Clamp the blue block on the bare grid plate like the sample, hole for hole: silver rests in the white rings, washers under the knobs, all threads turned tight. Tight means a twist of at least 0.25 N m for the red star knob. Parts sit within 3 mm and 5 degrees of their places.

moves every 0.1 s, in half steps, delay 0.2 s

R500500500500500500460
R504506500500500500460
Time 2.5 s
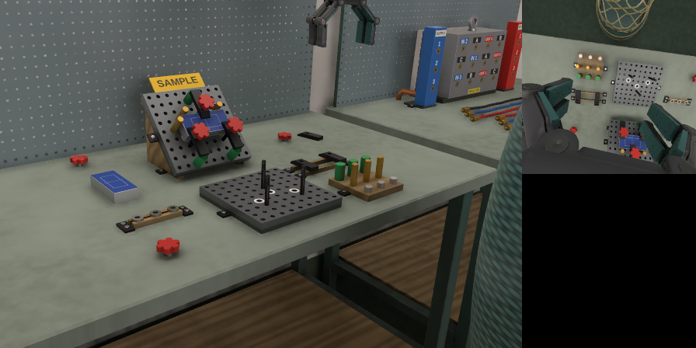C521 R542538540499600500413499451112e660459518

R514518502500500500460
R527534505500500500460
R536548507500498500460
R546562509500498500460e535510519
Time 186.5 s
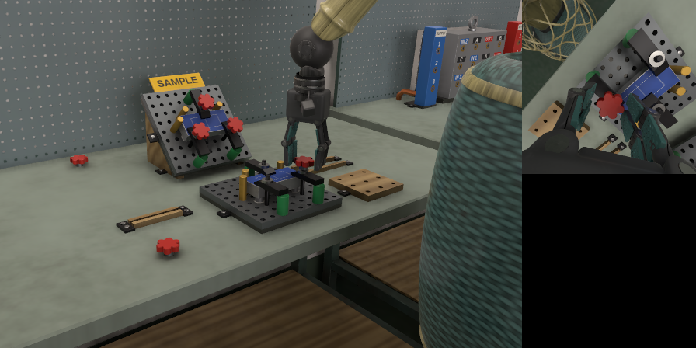C521 R525595522500600499408500538053e602448496

R500500500501392502500e532522602
R500500500499390503500
R499500503498390501500
R498502501500392500500e524542599
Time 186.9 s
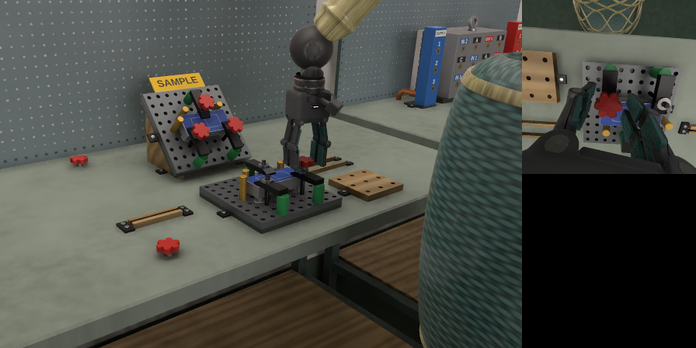C521 R525595521500600500415499447053e610451519

R499500498500392500500
R499500498500392500500
R500500500500392500500e518554591
R500500500500390500500
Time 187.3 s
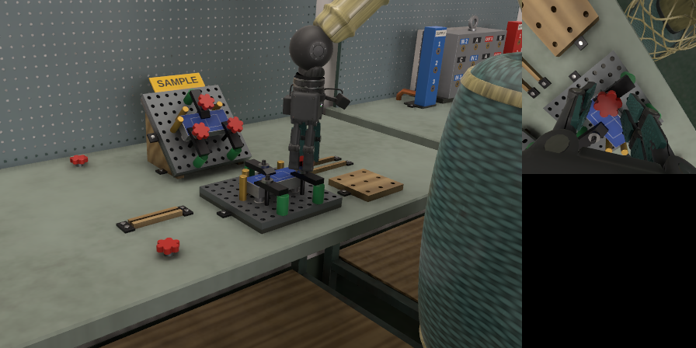C521 R525595522500600499473499404053e616460541

R500502500500390500500e517562583
R500502500500392500500
R499500498500390500500e511562570
R499500498500392500500
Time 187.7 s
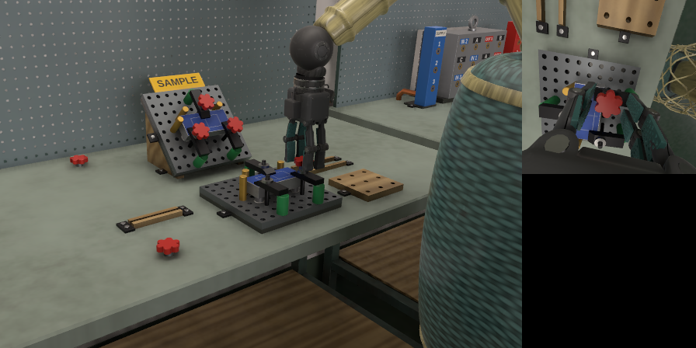C521 R525595522500600500552500415053e620473560

R500500500500392500500e507560557
R500500500500398500460
R500502500500436500460
R499502498500486500460
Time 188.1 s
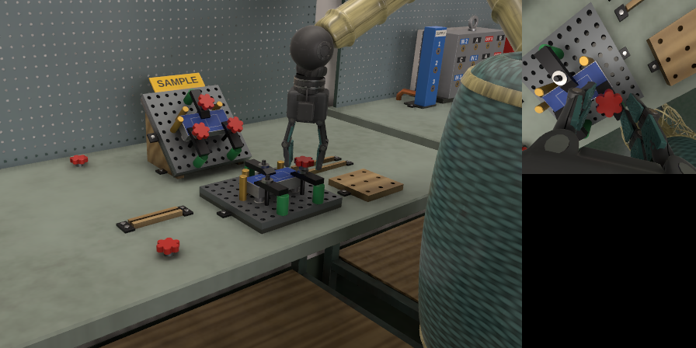C521 R525595521500600500600500492053e622486573

R499502498500544500490e498482486
R499502498500590500490
R499502498500608500490
R499502498500612500500e493442443
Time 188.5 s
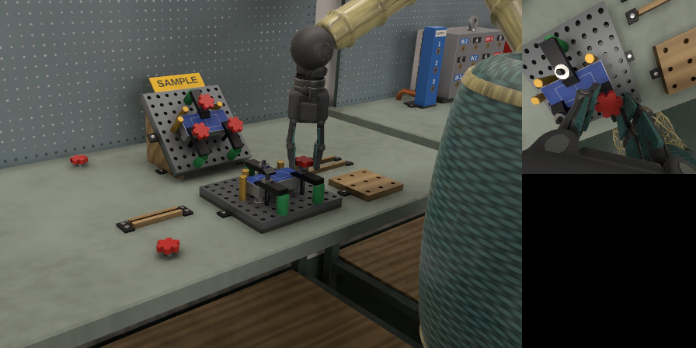C521 R525595522499600500599500487039e622488575

R499502498500610500500
R499502498500612500500
R501502497500610500500e486440423
R501500497500606500500
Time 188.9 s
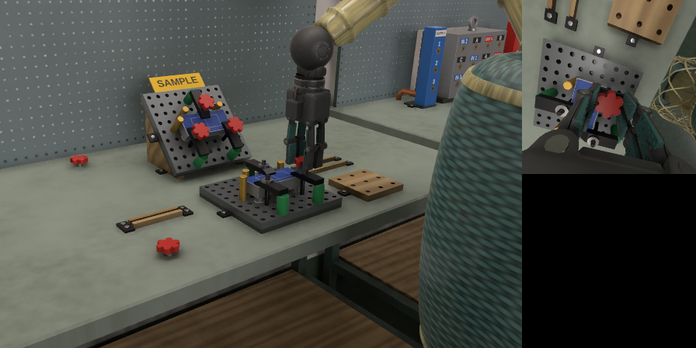C521 R525595522500600499557500418039e620476563

R499500498499580498500
R499500498499552498500
R499500498500540500500e494484472
R501500497500536500500
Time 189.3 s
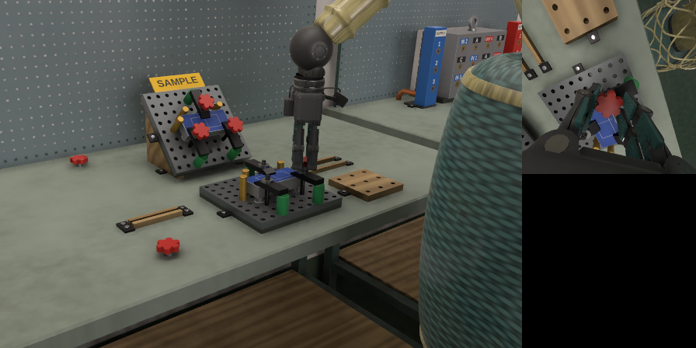C521 R525595522500600499492499400039e617464547

R501500497500536500500
R501500497500542500500
R501500497500566500500
R501500497499594498500
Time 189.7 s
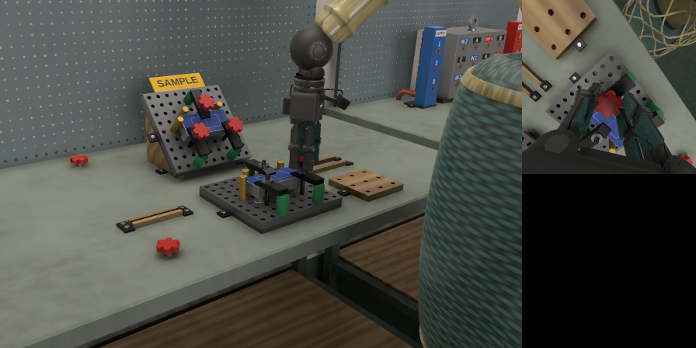C521 R525595522500600500468500405039e616460541

R501500497499608498500e474464406
R503500496500610500500
R503500496502612499500e468474398
R503500496501606497500
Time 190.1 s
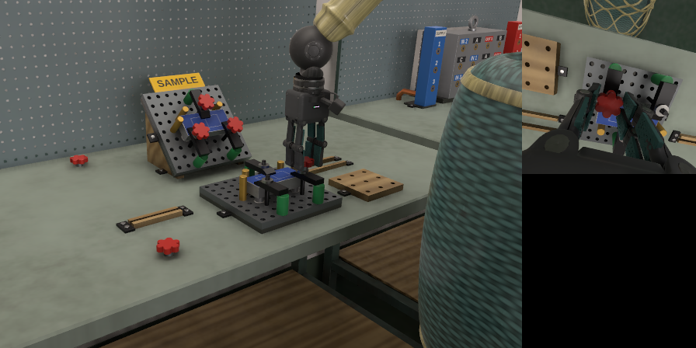C521 R525595522500600499418499443039e611453524

R503500496501578497500
R503500496501552497500
R502500495501540497500
R503500496499536498500
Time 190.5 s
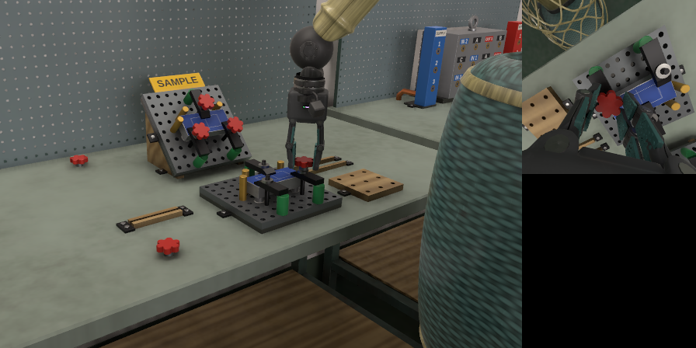C521 R525595522499600499401499513039e605449506

R503500496499536498500
R504500494499542498500
R504500494499566498500e477500440
R504500494498586496500
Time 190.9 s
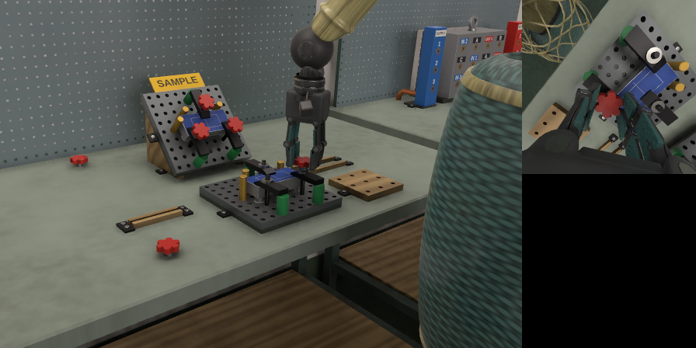C521 R525596522499600500411499545039e602448497

R504500494498562496500
R504500494498522496500
hold
hold
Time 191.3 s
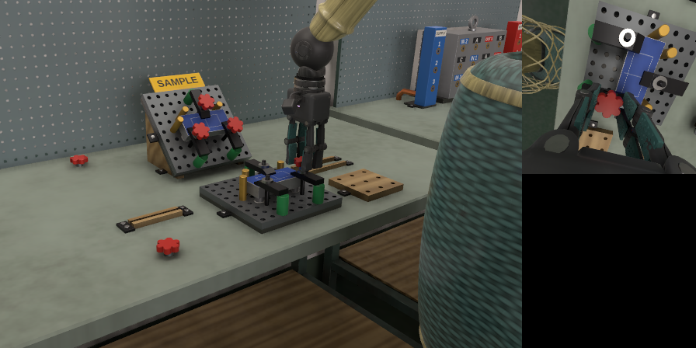C521 R525596522498600500441499581039e597449484

R502500499500500500500
hold
hold
hold
R500500500500500500500
